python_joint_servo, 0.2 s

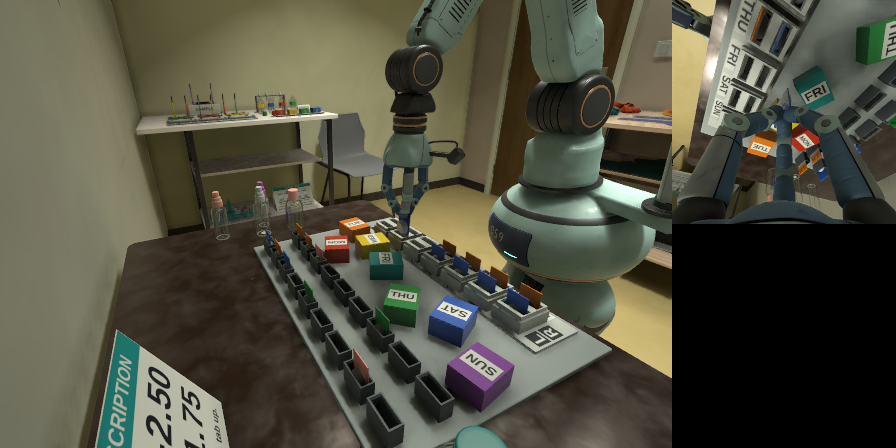R joints -9 12 127 -2 34 -3, 360 61 130, 1 1 -100, 97 24 1, 0, tips 0 -9 147, 5 4 147, -7 4 146. Torso joints 287. Base. Camera 607 656 376, -17 -90 -40, -98 19 -3
arm.servo_j([-0.162, 0.211, 2.211, -0.030, 0.586, -0.056])
arm.gripper.move(0.000)
arm.move_thumb(0.000, -0.009, 0.147)
arm.move_index(0.005, 0.004, 0.147)
arm.move_middle(-0.007, 0.004, 0.146)
torso.move(0.287)
base.move(0.000, 0.000, 0.000)

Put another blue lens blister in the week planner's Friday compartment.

arm.servo_j([-0.155, 0.170, 2.324, -0.032, 0.523, -0.060])
arm.move_thumb(0.000, 0.002, 0.141)
arm.move_index(-0.007, -0.005, 0.139)
arm.move_middle(0.005, -0.003, 0.139)
